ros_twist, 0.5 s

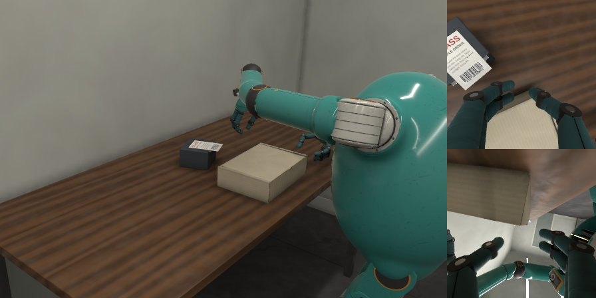R 336 -209 102, 16 95 -27, -97 9 -25, 57, tips 0 -38 145, 12 37 146, -12 37 147. L 580 -155 147, 23 -24 -94, -40 -91 13, 23, tips 0 21 146, 12 -19 146, -12 -19 146. Base. Camera -263 1205 704, 52 -76 -38, -82 -58 3

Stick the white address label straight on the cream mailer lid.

right_twist: {linear: {x: -0.039, y: -0.216, z: 0.079}, angular: {x: 0.00, y: 0.00, z: 0.00}}
right_gripper: {position: 0.058}
right_thumb: {thumb_x: 0.000, thumb_y: 0.000, thumb_z: 0.000}
right_index: {index_x: 0.000, index_y: 0.000, index_z: 0.000}
right_middle: {middle_x: 0.000, middle_y: 0.000, middle_z: 0.000}
left_twist: {linear: {x: 0.050, y: 0.090, z: 0.008}, angular: {x: 0.99, y: -0.47, z: -0.79}}
left_gripper: {position: 0.026}
left_thumb: {thumb_x: 0.000, thumb_y: 0.000, thumb_z: 0.000}
left_index: {index_x: 0.000, index_y: 0.000, index_z: 0.000}
left_middle: {middle_x: 0.000, middle_y: 0.000, middle_z: 0.000}
cmd_vel: {linear: {x: 0.000, y: 0.000}, angular: {z: 0.000}}
